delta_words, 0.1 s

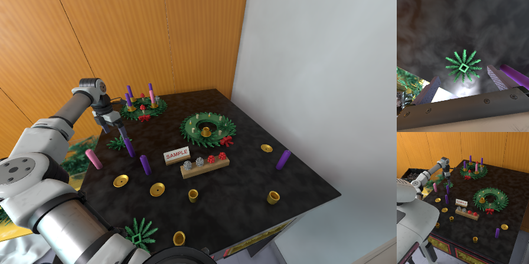R -393 405 503, 0 100 0, 91 0 -42, 110. Base. Head -18 38. Camera 472, 0 62 79, 100 0 0

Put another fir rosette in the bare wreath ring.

R left 1 down 11 tipaway 0 B500500500
